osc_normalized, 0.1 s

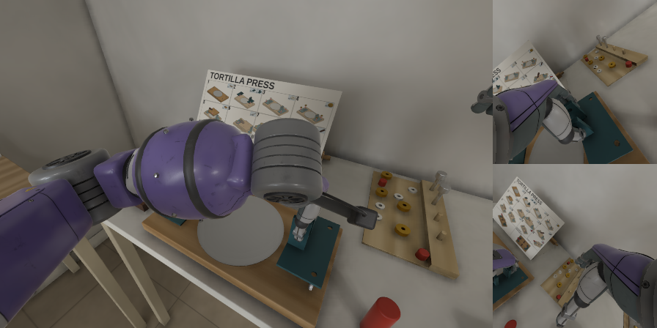R 444 -194 346, 0 0 -100, 100 0 0, 96, tips 15 -12 123, 21 106 124, 4 106 125, -13 107 122. L 458 -14 121, 0 0 -100, -96 27 0, 40, tips 15 -19 124, 24 -74 126, 7 -74 125, -10 -43 56. Base. Camera 178 22 446, 78 20 -59, 25 -97 0

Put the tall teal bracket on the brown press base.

[0.000, 0.000, 0.000, 0.000, 0.000, 0.000, -1.00, 0.000, 0.000, 0.000, 0.000, 0.000, 0.000, 0.000, 0.000, 0.000, 0.000, 0.000, 0.000, -0.006, -0.001, -0.019, 0.000, 0.000, 0.000, 0.48, 0.000, 0.000, 0.000, 0.000, 0.000, 0.000, 0.000, 0.000, 0.000, 0.000, 0.000, 0.000, 0.000, 0.000, 0.000]
